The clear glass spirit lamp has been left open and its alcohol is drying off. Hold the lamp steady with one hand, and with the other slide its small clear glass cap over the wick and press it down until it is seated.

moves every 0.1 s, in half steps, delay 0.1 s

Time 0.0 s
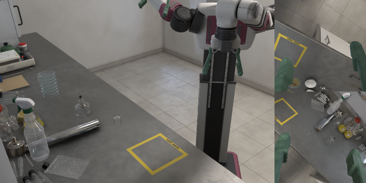C528 R514558540447565446417472547100e507536615 L569599462500600500598500479100e614562497

hold
R510514486503494490500 L497500497499492504500
R527536464508486473500 L491502489495480509500
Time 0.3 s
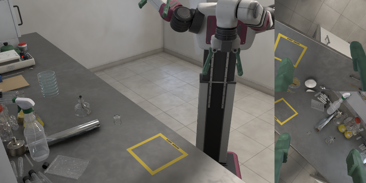C528 R515560540450567446415474546100e506536614 L568598462499600500598501481100e614563497

R543558446512480458500 L485506481494470513500
R556572437514476444500 L481508478495460517500
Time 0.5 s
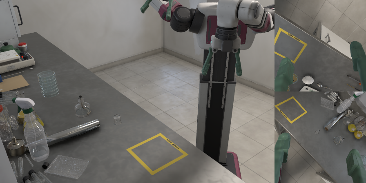C528 R521568532470579446407490536100e502536608 L566599459493600496600507496100e614565496

R568576437514478429500 L481508478494456521500
R577572443515484421500 L481508480495456524500
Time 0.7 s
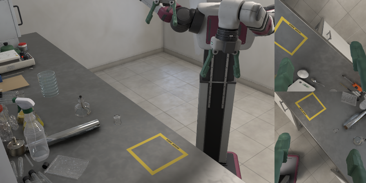C528 R527574527490585449405508530100e495541599 L565600458487599493599513509100e616569494

R577562449514492415500 L484508485497456524500
R575548455512502410500 L488506490499454525500
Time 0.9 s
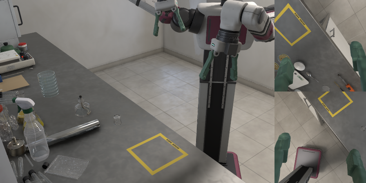C528 R535582521520587454411535529100e489548592 L563601455480597489594522525100e617574493

R564534458512512408500e451614453 L490506493501456525500
R550524456512520408500e468596480 L490508493503458526500
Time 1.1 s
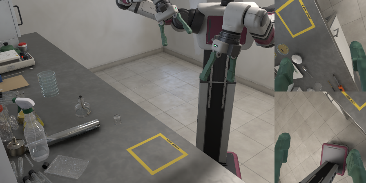C528 R542586517546577457429562534100e483560587 L562601455473595485586531541100e619580492

R529516450513530412500e480588498 L493508494505458526500
R508508450514536417500e489574518 L497506497507458527500
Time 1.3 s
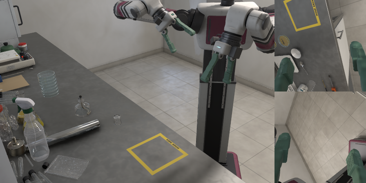C528 R546588511565561454457579544100e481569587 L561602454466592482575538554100e621585492

R487508450515544419500e497570530 L498506499509458528500
R465512448516552423500e500582529 L499506502509458528500
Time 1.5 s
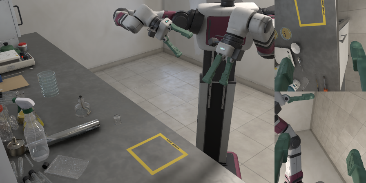C528 R544589506573542446491584553100e481577590 L560603454459589479560544567100e622591492

R444518450517556428500 L501506504510460530500
R426530454520560431500 L503508505512460531500
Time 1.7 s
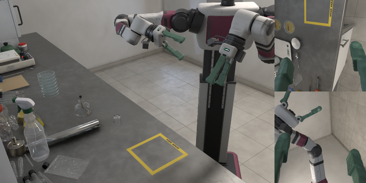C528 R538590500570526434525578557100e482586594 L560604454453585475544547576100e624596493

R413540462523562436500 L507508506512462531500
R403548470523562442500 L508508509514462531500
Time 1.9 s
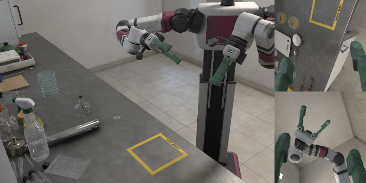C528 R529595496559516420556563554100e484593599 L561605455447580471527547584100e626602494

R399558481523564448500 L510506509516462532500
R400562494524562453492 L511506512516464532492
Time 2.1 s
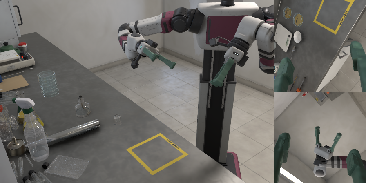C528 R515603494537513408583540539100e486598603 L562605456441574467504543590100e628608496

R400566506525560457500 L515506515516466532500
R404570516527558464484 L516506515517466534484
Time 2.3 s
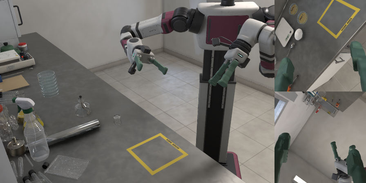C528 R507608494523516404592527527100e488601608 L563606457438570464491539592100e630614498

R409572528528558467500 L516506517519468535500
R413572535530560469476 L518508518519470535480
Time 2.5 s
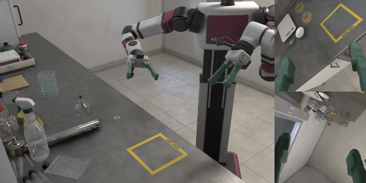C528 R496617497505525403599513508100e490601611 L565607459434564461475530592088e632619501

R416570546533562472500 L521508521519470535500
R421570558539564474500 L522506523519470535500
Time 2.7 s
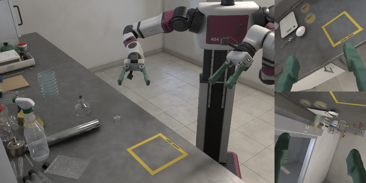C528 R485627504482541410598500480095e491600614 L568608462430556456457516589076e634625505

R435554558539558482500e487462496 L519506520518474530500
R456532550534548489500e482458484 L516506517514482525500
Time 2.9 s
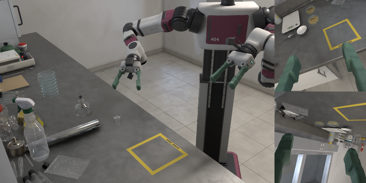C528 R480631509471551419593498464083e489596614 L570608464428552454450507586076e635630509

R476514533522530496500e486470483 L512504510508488517500
R490502512511512499500e492486491
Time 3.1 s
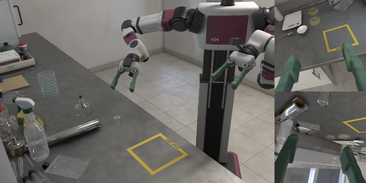C528 R477633513462559428588499453076e488593612 L571608465427548452445501584076e636633512

Re495496494 L500500500502500501500
Re497500497
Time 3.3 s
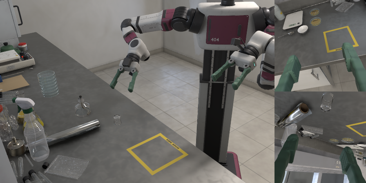C528 R476633513462560430588500452076e488592612 L571609465427548452445500584076e636633512

Re496500499
Re496500499
Re498500499
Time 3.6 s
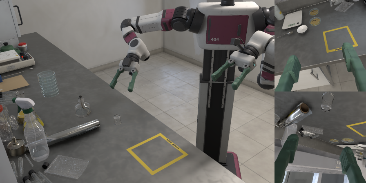C528 R476633513462560430588500452076e488592612 L571608465427549452445500584076e636633512

R502498499e499500498
Re499500498
hold
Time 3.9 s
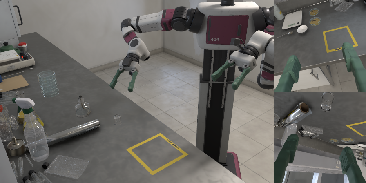C528 R477633513462560430588500452076e488592612 L571609465427549452445500584076e636633512

hold
R500500500e498502499
R500508500e500510500 L502510501e501510498
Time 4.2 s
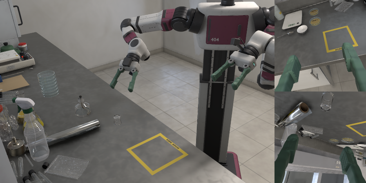C528 R477633513462560430588500452076e488592611 L571609465427549452445500584076e636633512

R500524500e500526500 L502524501e501526498
R500540500e504554501 L500538500e499538502
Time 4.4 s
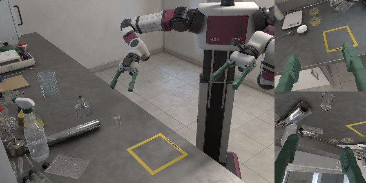C528 R477635513462560430588500452076e488595612 L571610465427549452445500584076e636635512

R501550498e513586504 L498550499e498546508
R501548498e512580503 L498550499e500546508
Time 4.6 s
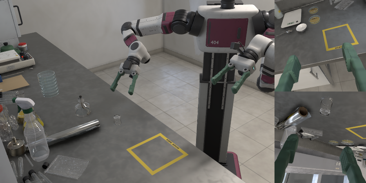C528 R477640513462560430588500452076e489604612 L571615465427549452445500584076e636640513

R500542500e504552501 L500542500e499540502
R500536500e498536499 L502536501e501538498
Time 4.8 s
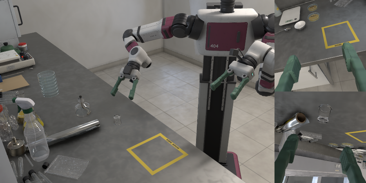C528 R476645513462560430588500452076e490610612 L571620465427549452445500584076e636645514

R502534501e496530499 L502534501e501536496
R502536501e498532499 L500534500e499536498
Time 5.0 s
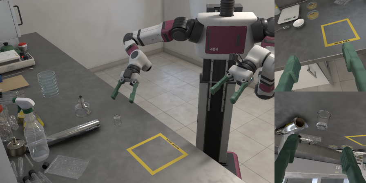C528 R477650513461560430588500452076e490614612 L571625465427549452445500584076e636649513

R500538500e498536499 L500538500e499538498
R500536500e496532499 L500538500e501538498
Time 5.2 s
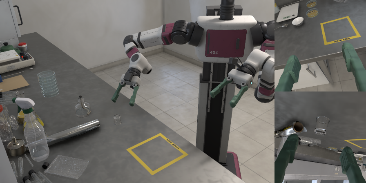C528 R477654513462560430588500452076e489618612 L571630465427549452445500584076e636653513

R500528500e489502495 L500528500e500532492
R500514500e487480494 L500512500e499518489
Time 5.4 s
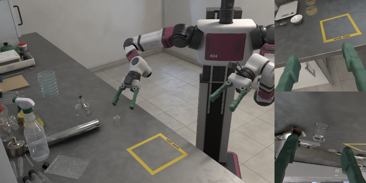C528 R477658513462560430588500452076e488619612 L571633465427549452445500584076e636657513

Re493484496 Le500506494
L502500501
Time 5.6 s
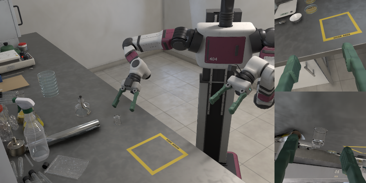C528 R476658513462560430588500452076e487617611 L571633465427549452445500584076e636657512

hold
hold
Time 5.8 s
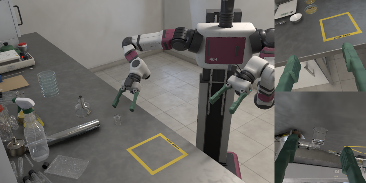C528 R477658513462560430588500452076e487616611 L571633465427549452445500584076e636657512

R488510484500502500490
R478520467500502500480
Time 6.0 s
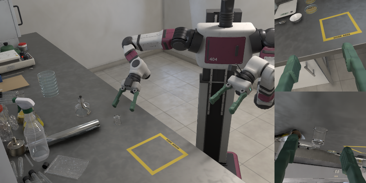C528 R475659512461560430587500451076e489623611 L571633465427549452445500584076e636657512

R479526458
R479528458500498500470
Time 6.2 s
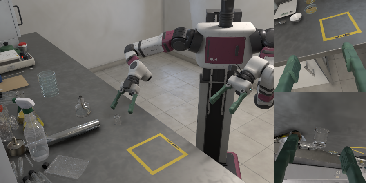C528 R473661508461560430587500451074e492636607 L571633465427549452445500584076e636657512

R483522464
R486514475
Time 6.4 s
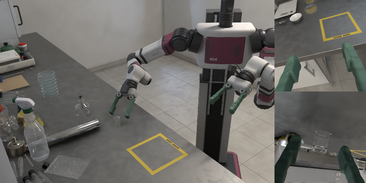C528 R471664504462560430588500452058e494643602 L571634465427549452445500584076e636657512

R493508490
hold
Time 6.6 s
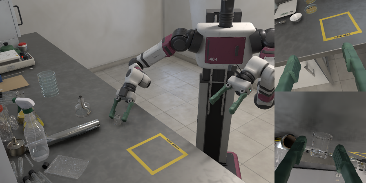C528 R470665501462560430588500452046e495645600 L571633465427549452445500584076e636657512

R500500500
R500500500500500500460
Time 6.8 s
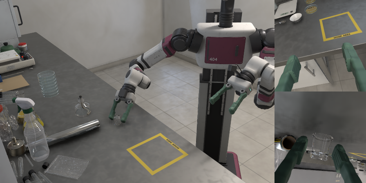C528 R470665501462560430588500452046e496646600 L571633465427549452445500584076e636657512

R500500500500500500460
R500500500500500500460
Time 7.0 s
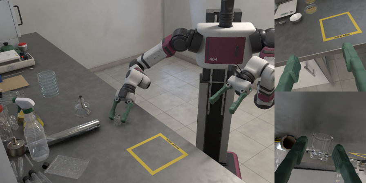C528 R470665501462560430588500452046e495645600 L571633465427549452445500584076e636657512

R500500500500500500460
R500500500500500500462
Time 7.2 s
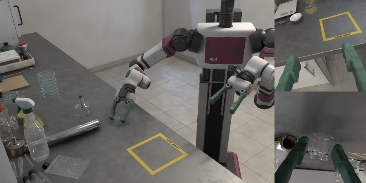C528 R470665501462560430588500452034e495646600 L571633465427549452445500584076e636658512

hold
hold
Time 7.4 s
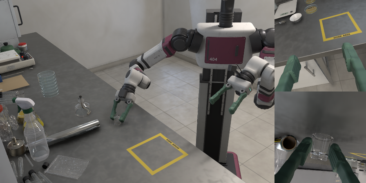C528 R470665501462560430588500452030e495646600 L571633465427549452445500584076e636658512

hold
hold
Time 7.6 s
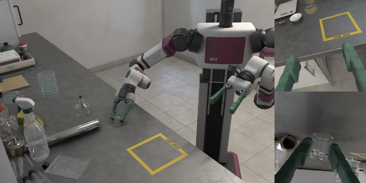C528 R470665501462560430588500452029e495646600 L571633465427549452445500584076e636658512

hold
hold
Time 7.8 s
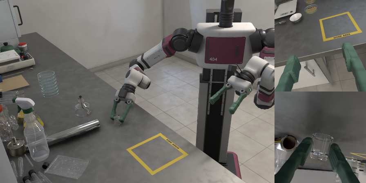C528 R470665501462560430588500452029e495646600 L571633465427549452445500584076e636658512

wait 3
R499500502
hold
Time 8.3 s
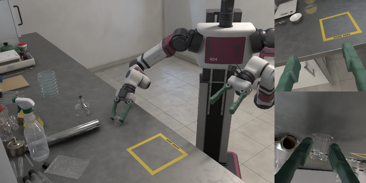C528 R470665501462560430588500452029e495645600 L571633465427549452445500584076e636658512

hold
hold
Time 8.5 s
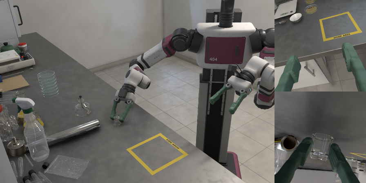C528 R469665501462560430588500452029e495645600 L571633465427549452445500584076e636658512

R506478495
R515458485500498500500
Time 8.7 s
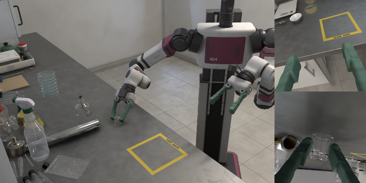C528 R470664501462560430588500452029e494644600 L571633465427549452445500584076e636658512

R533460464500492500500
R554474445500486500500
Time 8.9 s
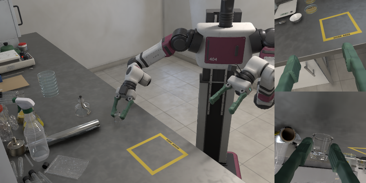C528 R473659498464560429589500454030e493644596 L571633465427549452445500584076e636658512

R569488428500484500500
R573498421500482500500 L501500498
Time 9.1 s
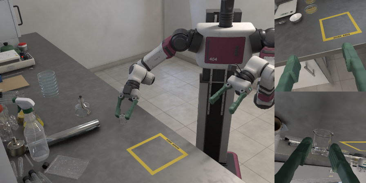C528 R480657490468560426592500460030e499653585 L571633465427549452445500584076e636658512

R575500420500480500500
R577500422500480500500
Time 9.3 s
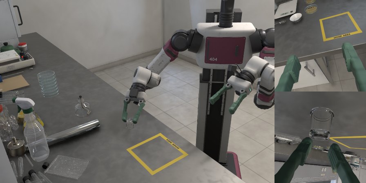C528 R490658479475560424595500469030e507661573 L571633465427549452445500584076e636657512

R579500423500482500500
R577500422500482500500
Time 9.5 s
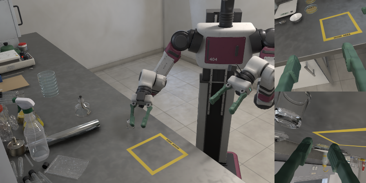C528 R499658470480560422597500475019e517665561 L571633465427549452445500584076e636657512

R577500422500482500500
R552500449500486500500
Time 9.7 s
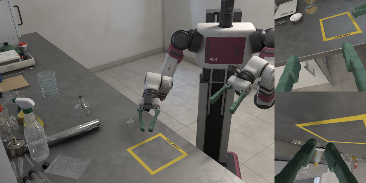C528 R505658464484560422598500480006e525665551 L571633465427549452445500584076e636657512

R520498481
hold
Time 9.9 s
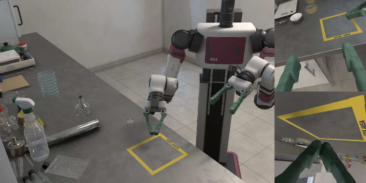C528 R508658461486560421599500483000e527665549 L572634465427549452445500584076e636657512

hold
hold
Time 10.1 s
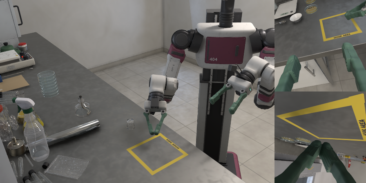C528 R508657461486560421599500483000e527665549 L571633465427549452445500584076e636657512

hold
R493482523500510500520
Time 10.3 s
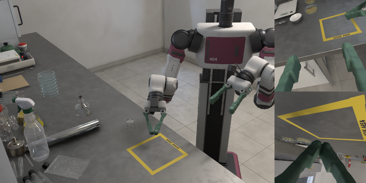C528 R508658461486560421599500483000e527665549 L571633465427549452445500584076e636657512

R482464549500522500540
R474460569500530500500
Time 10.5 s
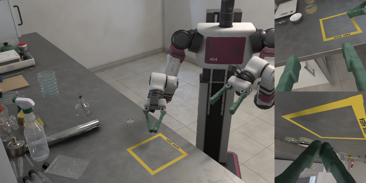C528 R506654466480560422597500475000e527665550 L571634465427549452445500584076e636657512

R470464581500536500540
R469476587500538500540
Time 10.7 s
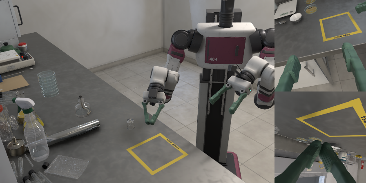C528 R503650475470559425593500463006e527666552 L571633465427549452445500584076e636657512

R469494587502538501540
R466514588502540501540
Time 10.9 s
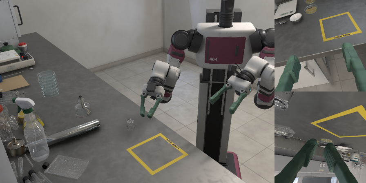C528 R500649484460559430587500451023e528668554 L571633465427549452445500584076e636657512

R467530584500538500540
R475540572500532500540
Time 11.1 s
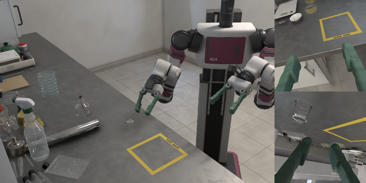C528 R496652493451559436579500439040e530671560 L571633465427549452445500584076e636657512

R482540553502524501535
R490524528
